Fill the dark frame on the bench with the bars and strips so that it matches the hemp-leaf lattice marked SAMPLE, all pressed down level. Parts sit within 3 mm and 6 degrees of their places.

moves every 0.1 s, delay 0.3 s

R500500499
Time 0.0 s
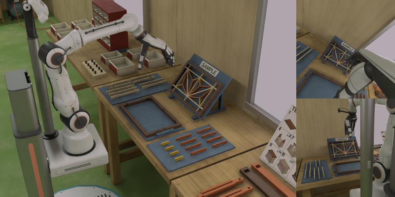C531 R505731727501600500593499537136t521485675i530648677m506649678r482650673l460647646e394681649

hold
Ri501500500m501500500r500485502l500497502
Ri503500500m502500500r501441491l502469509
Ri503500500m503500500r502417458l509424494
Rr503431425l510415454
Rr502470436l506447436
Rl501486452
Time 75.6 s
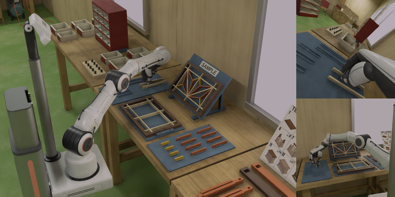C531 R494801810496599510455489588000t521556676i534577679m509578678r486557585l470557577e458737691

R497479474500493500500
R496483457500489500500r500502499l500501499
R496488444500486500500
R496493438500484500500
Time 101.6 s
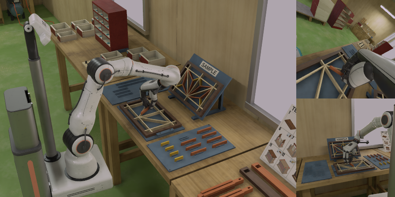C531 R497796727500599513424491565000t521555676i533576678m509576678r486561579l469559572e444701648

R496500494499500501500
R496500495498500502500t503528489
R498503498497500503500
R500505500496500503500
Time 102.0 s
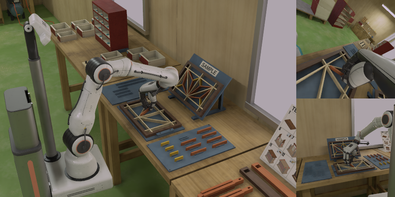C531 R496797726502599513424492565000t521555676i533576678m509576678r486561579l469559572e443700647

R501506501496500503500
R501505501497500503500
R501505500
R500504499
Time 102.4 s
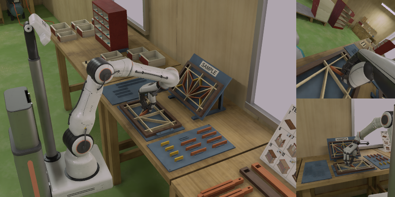C531 R495799725498600509425492565000t521555676i533576678m509576678r486561579l469559572e445701648

hold
hold
hold
Rt502515495i499492497m499493497
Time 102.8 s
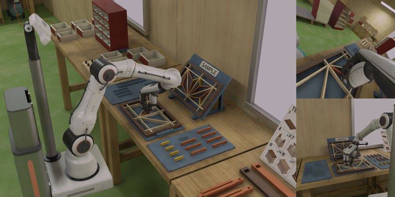C531 R495801725495600506425492566000t521555676i533576678m509576678r486561579l469559572e447702650

Rt501500500i500499500m500499500
Rt500499500i500501500m500501500
Rt500499500i499502500m500502500
Rt500499499i499502499m500502499
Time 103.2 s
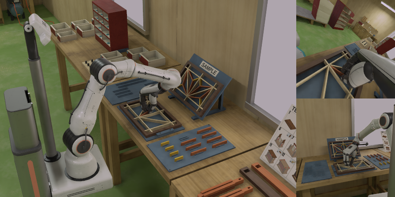C531 R495802725495600506425492566001t521554676i533576678m509576678r486561579l469559572e447702650

Rt500498500i500503500m500503500
Rt500497500i500503500m500503500
Rt500496500
Ri500502500
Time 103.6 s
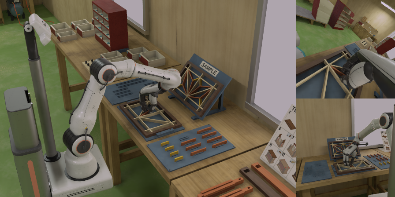C531 R495802725495600506425492566005t521552676i533579678m509579678r486561579l469559572e447702650

R500498499t500496500
R500493499
R500486499t500496501i500502501
R504481493
R512480483500502500500t500500501i500502500m500501500r500499502l500498503
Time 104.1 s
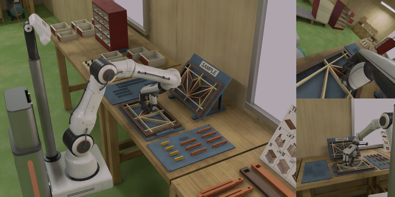C531 R495801725495600506425492566008t521551675i533580678m509582678r486561579l469559572e447702650

R523482471500505501500t500503500i501501499r501497509l500499505
R533487460500506501500t500503500i501500499m500501500r500499507l501496506
R538494454500507501500r500499504l501498507
R540497451500508501500r500497505l501499506
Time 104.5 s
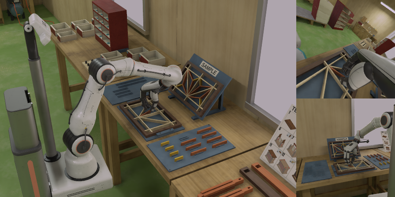C531 R497795723495600506425492566014t521547676i533583679m509582678r486561579l469559573e446701648

R541498450499508500500r500497505
R540499450499507500500l501500503
R540500451499507500500r500501502
R541501451499508500500r500501502
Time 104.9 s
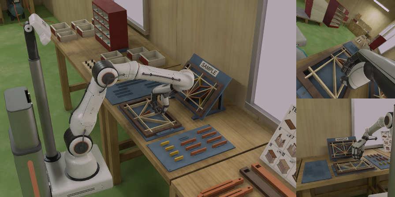C531 R514791703495600508433490574011t521550676i534583678m509583678r486558588l469555582e451702642

R540502451499508500500
R540503451499507500500
R537504455499507500500
R530505463499506499500
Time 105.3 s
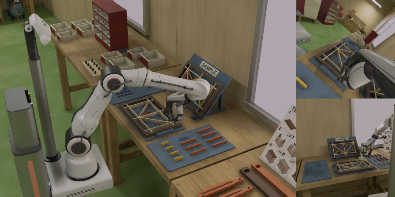C531 R532790682495599509443490581011t521550676i534583678m509583678r486557593l470555585e460706635

R521505474499504499500
R514505483499502499500
R509506490499501499500
R504505495
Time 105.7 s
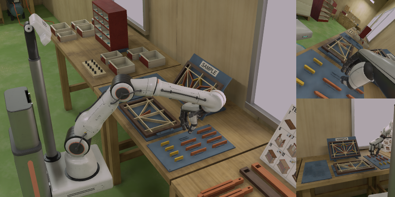C531 R548792663495599510452489587011t521550676i534583678m509583678r486557593l470555585e470713629

R501502498
R499501499
hold
hold
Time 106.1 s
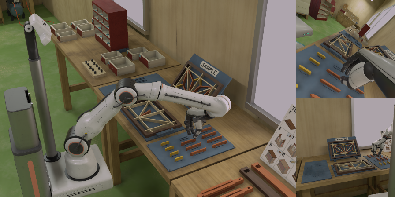C531 R552794658495599510453489588011t521550676i534583678m509583678r486557593l470555585e474716627

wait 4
R499499501
hold
hold
hold
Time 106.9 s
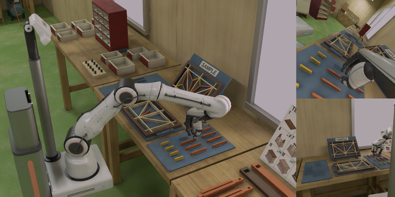C531 R552795657496600509453490588011t521550676i534583678m509583678r486557593l470555585e474716627

R499504499501501500500
R499509499
R499512500500501500500
R499512500
